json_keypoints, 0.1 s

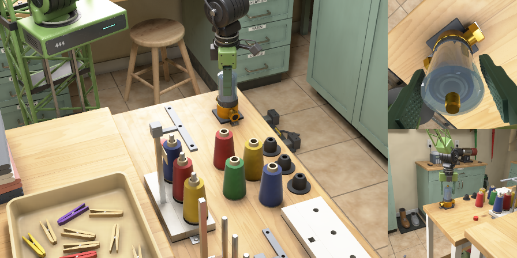R 879 110 99, 0 0 -100, 76 -65 0, 65. Base. Camera 1866 -764 930, -64 49 -60, 63 78 -4
{"arm": {"points": [878.6, 109.3, 219.3, 846.3, 137.4, 99.4, 911.0, 82.0, 99.3]}, "base": [0.0, 0.0, 0.000]}

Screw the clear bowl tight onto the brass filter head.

{"arm": {"points": [878.7, 109.3, 219.4, 861.6, 124.3, 99.4, 895.9, 94.9, 99.3]}, "base": [0.0, -0.1, 0.000]}
